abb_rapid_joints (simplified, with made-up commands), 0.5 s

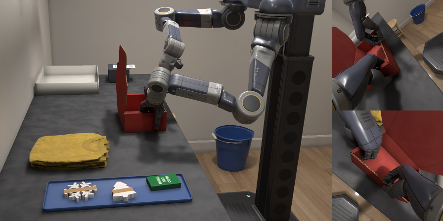R joints 12 85 -106 95 58 -69 81, 442 24 833, -22 -4 -98, 96 18 -22, 0, tips 16 40 123, 24 53 124, 5 52 123, -12 49 121, -27 52 109. L joints 47 44 -63 80 74 -88 -69, 473 163 801, 0 -1 -100, -5 100 -1, 4, tips 16 -39 123, 21 -58 124, 4 -59 125, -13 -58 121, -28 -59 108. Torso joints 539. Base. Camera 690 1541 1355, -17 -93 -33, -98 17 3
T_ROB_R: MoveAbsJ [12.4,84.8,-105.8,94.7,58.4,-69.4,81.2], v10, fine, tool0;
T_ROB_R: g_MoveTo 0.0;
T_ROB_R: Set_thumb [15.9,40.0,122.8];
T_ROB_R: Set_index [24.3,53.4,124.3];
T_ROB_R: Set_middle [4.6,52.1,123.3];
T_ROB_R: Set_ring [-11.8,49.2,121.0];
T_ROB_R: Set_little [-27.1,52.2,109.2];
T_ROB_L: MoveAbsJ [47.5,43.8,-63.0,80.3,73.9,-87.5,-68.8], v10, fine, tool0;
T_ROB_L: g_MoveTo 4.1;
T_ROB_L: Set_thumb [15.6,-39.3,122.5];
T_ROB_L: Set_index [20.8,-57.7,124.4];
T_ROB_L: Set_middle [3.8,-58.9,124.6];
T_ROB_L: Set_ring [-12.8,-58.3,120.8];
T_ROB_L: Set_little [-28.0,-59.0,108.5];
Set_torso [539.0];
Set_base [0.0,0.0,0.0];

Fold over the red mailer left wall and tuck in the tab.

T_ROB_R: MoveAbsJ [12.2,84.3,-106.1,94.4,58.4,-69.0,81.0], v10, fine, tool0;
T_ROB_R: Set_thumb [18.0,68.0,108.8];
T_ROB_R: Set_index [19.9,37.6,116.5];
T_ROB_R: Set_middle [4.8,48.9,122.0];
T_ROB_R: Set_ring [-11.4,46.4,119.5];
T_ROB_R: Set_little [-27.1,52.1,109.2];
T_ROB_L: MoveAbsJ [47.0,44.0,-63.0,80.4,73.8,-87.6,-68.0], v10, fine, tool0;
T_ROB_L: g_MoveTo 6.3;
T_ROB_L: Set_thumb [15.5,-38.5,122.0];
T_ROB_L: Set_index [21.2,-59.7,124.3];
T_ROB_L: Set_middle [3.8,-60.9,124.3];
T_ROB_L: Set_ring [-12.8,-60.2,120.8];
T_ROB_L: Set_little [-27.9,-59.7,108.5];
Set_base [0.0,0.1,0.0];
